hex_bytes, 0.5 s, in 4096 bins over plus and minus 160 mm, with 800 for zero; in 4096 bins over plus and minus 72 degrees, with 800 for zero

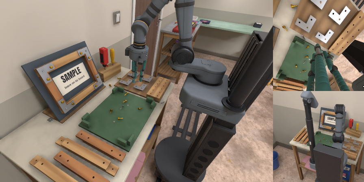R 31 478 727, 0 100 1, 66 0 75, 35. Base. Camera 582, 4 62 79, 100 -7 0

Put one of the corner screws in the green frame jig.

51932B8047F9808632C1D800800800
